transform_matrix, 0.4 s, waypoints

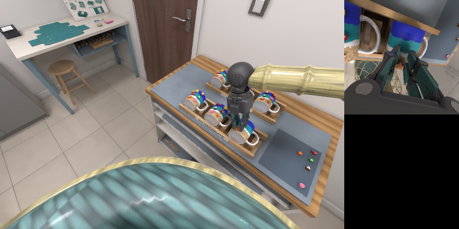R 559 -39 922, -9 -37 -93, -20 -90 38, 19. Base. Camera 114 38 1439, 52 31 -80, 52 -86 0
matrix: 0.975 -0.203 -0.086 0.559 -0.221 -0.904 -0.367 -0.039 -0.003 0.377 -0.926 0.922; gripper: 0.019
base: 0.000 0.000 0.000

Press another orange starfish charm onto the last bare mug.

matrix: 0.978 -0.191 -0.082 0.559 -0.208 -0.906 -0.368 -0.041 -0.004 0.377 -0.926 0.917; gripper: 0.000
